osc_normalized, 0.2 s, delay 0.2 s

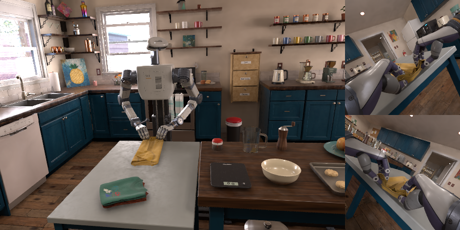R 238 -58 827, 46 44 -77, 71 34 62, 1, tips 15 42 122, 19 58 125, 5 57 124, -13 53 122, -28 55 110. L 232 32 827, 45 -45 -77, -71 34 -62, 0, tips 17 -42 123, 21 -58 126, 3 -56 125, -12 -51 122, -27 -53 109. Base. Camera 1918 366 1481, -96 -12 -27, -12 99 -4

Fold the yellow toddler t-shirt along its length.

[0.014, -0.002, 0.037, 0.000, 0.000, 0.000, 1.00, 0.000, 0.000, 0.000, 0.000, 0.000, 0.000, 0.000, 0.000, 0.000, 0.000, 0.000, 0.000, 0.000, 0.000, 0.000, 0.012, 0.005, 0.036, 0.000, 0.000, 0.000, 1.00, 0.000, 0.000, 0.000, 0.000, 0.000, 0.000, 0.000, 0.000, 0.000, 0.000, 0.000, 0.000, 0.000, 0.000, 0.000, 0.000, 0.000, 0.000]
